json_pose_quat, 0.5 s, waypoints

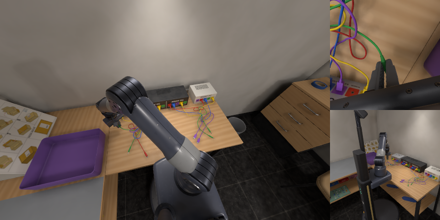R 457 383 84, 0 0 -100, -63 77 0, 7. Base. Head -12 53. Camera 14 140 770, 59 -12 -80, -20 -98 0
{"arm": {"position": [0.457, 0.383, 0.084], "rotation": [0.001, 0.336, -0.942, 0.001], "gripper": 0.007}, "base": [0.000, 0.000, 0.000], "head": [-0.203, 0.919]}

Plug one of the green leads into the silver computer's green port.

{"arm": {"position": [0.531, 0.404, 0.070], "rotation": [-0.003, 0.042, -0.999, -0.001], "gripper": 0.000}}
